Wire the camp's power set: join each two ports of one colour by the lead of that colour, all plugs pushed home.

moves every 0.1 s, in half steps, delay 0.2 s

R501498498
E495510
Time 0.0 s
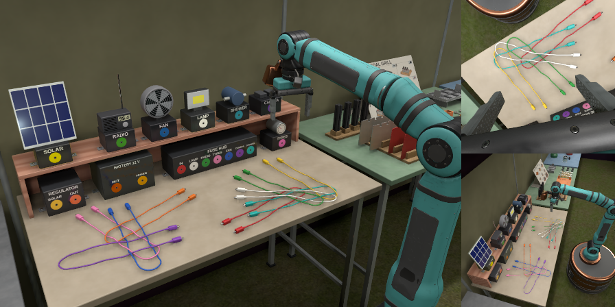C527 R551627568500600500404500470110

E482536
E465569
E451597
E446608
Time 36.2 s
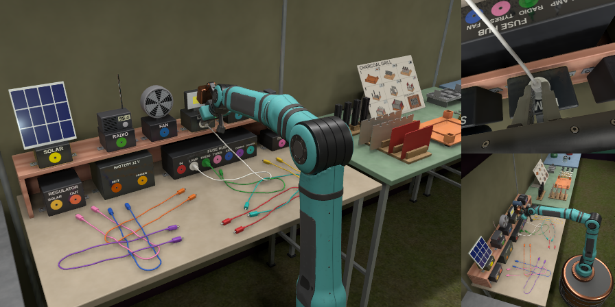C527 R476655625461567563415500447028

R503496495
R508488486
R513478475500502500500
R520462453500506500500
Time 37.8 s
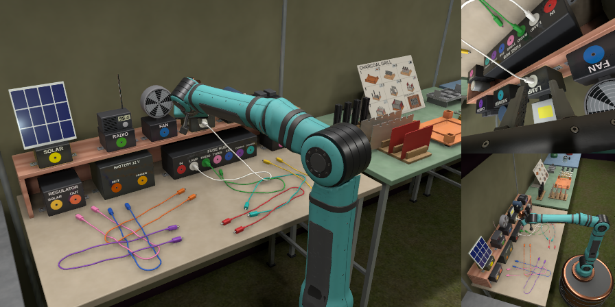C527 R466644591506568573400501507034

R457574438500550500500
R458590438498550500500
R457604439498548501500
R460612440498546501500
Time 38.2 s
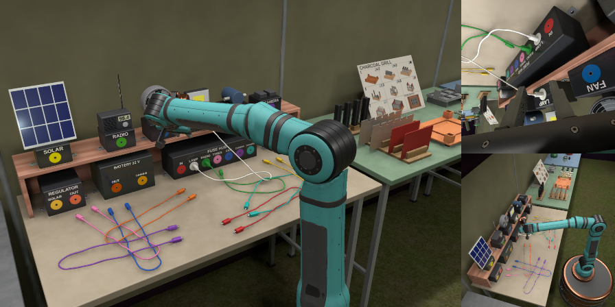C527 R459654582524568570405500532034

R463618444498546501500
R470620453498542501500
R478616462498536501500
R490594478500524500500
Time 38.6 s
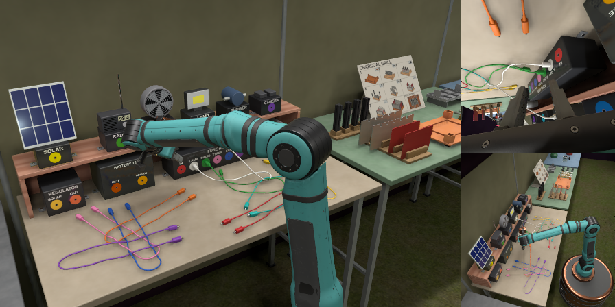C527 R452674573541568561417500556034

R497566490500514500500
R503536497
hold
hold
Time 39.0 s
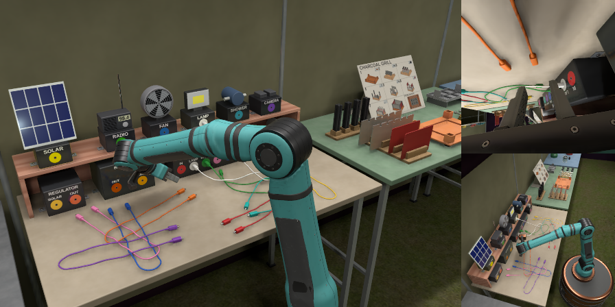C527 R451688570548568556424500565034

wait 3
R503496500
hold
hold
R508502503
R513512510
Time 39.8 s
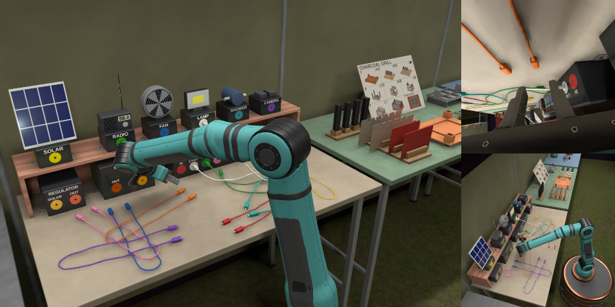C527 R451688570548568556424500565034

R523528520498502501500
R526544528
R528552529
R522554523
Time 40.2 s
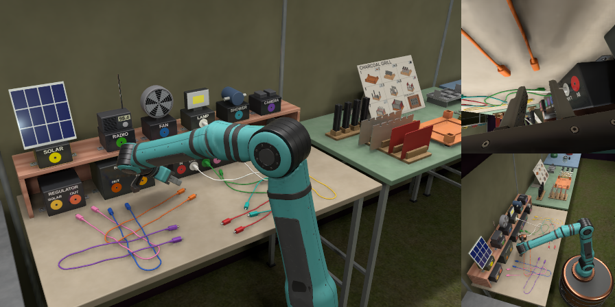C527 R454694574548569555424500565034

R516544512
R508532503
R506518500
hold
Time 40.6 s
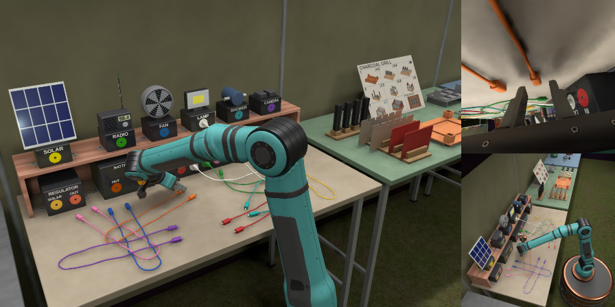C527 R457701576548568555424500566034

hold
R502496499500500500466
hold
hold
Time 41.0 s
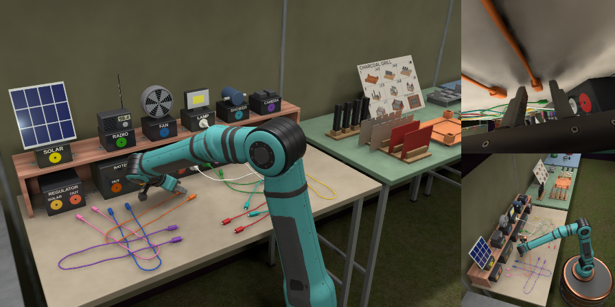C527 R457702577548568555424500565028

hold
hold
hold
R502482499
R500466497
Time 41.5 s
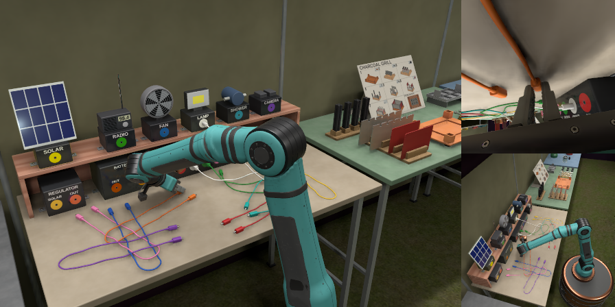C527 R457702577548568555424501565012

R495440488501498502500
R488422476
R475410461500494500500
R463410447500492500500
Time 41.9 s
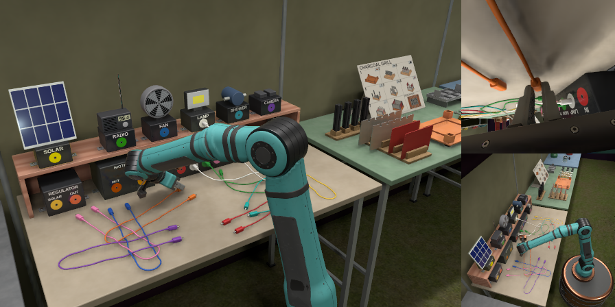C527 R456694575547568555424500565012

R455412434500492500500
R450414427500490500500
R445416421500490500500
R442418416500488500500
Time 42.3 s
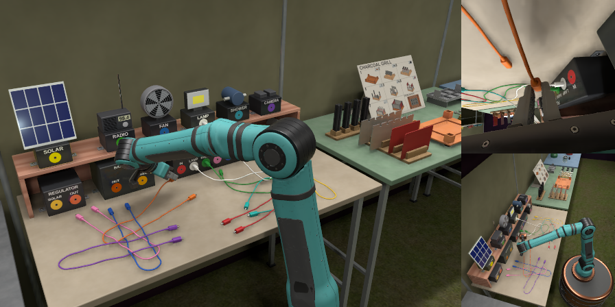C527 R448679565545568558421500561012

R438420411500488500500
R436420408500488500500
R434422405500488500500
R434422405498488501500
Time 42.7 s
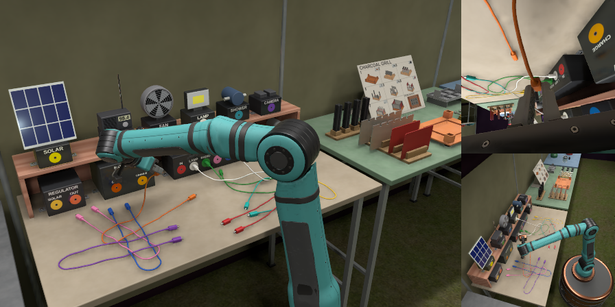C527 R439667553541568560417500556012

R433422403498486501500
R432422405500486500500
R430424404500484500500
R428424405500484500500
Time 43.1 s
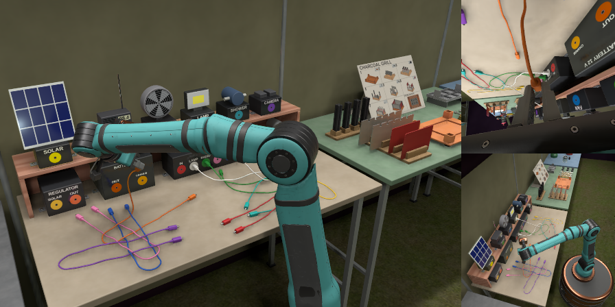C527 R427654536536569563413500550012

R429424404500484500500
R429424403500484500500
R426428404501482502500
R425430404500480500500
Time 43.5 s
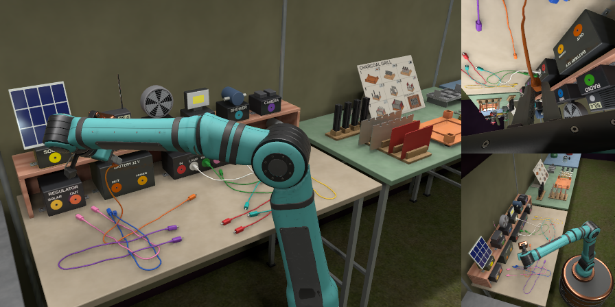C527 R415642520531568566409500541012

R422432404498478501500
R421434404498478501500
R415440404500474500500
R412446408501470502500
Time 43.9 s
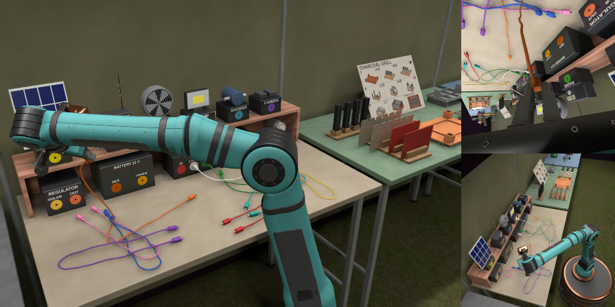C527 R399629502521569569404501529012

R407460413501464502500
R406478426500460502500
R415512453500456500500
R428544487500452500500
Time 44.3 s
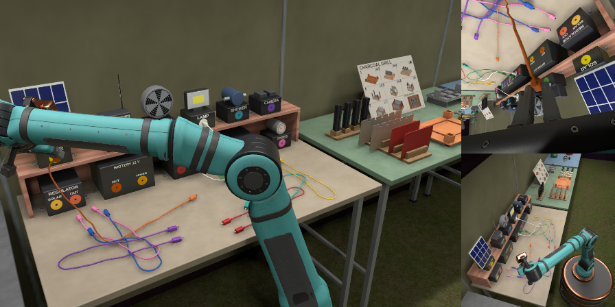C527 R386622489510569572401500513012

R453578524500454502500
R472600551498458502500
R493612570498464502500
R504614578498470502500
